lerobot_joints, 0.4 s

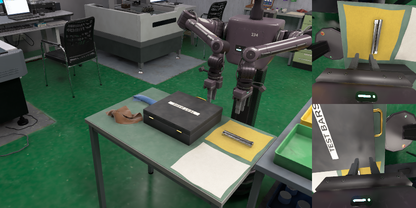R joints 110 16 -113 94 -72 18 86, 478 -37 140, 0 0 -100, -99 14 0, 31. L joints 112 28 -117 97 -71 17 59, 500 128 139, 0 0 -100, 99 -14 0, 30. Torso joints 669. Base. Camera 1676 450 797, -71 -51 -48, -58 81 1
{"right_j1.pos": 109.9, "right_j2.pos": 15.5, "right_j3.pos": -112.6, "right_j4.pos": 94.3, "right_j5.pos": -71.6, "right_j6.pos": 17.6, "right_j7.pos": 85.9, "right_grip.pos": 28, "left_j1.pos": 112.1, "left_j2.pos": 27.9, "left_j3.pos": -117.5, "left_j4.pos": 96.9, "left_j5.pos": -70.9, "left_j6.pos": 17.1, "left_j7.pos": 58.9, "left_grip.pos": 27, "t1.pos": 668.9, "forward.pos": 0.0, "left.pos": 0.0, "turn_left.pos": 0.0}

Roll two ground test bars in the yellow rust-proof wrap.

{"right_j1.pos": 109.9, "right_j2.pos": 15.8, "right_j3.pos": -112.6, "right_j4.pos": 94.4, "right_j5.pos": -71.5, "right_j6.pos": 17.6, "right_j7.pos": 85.8, "right_grip.pos": 28, "left_j1.pos": 112.0, "left_j2.pos": 27.5, "left_j3.pos": -117.5, "left_j4.pos": 96.7, "left_j5.pos": -71.0, "left_j6.pos": 17.2, "left_j7.pos": 59.0, "left_grip.pos": 27, "t1.pos": 668.9, "forward.pos": -20.5, "left.pos": 74.8, "turn_left.pos": 1.2}
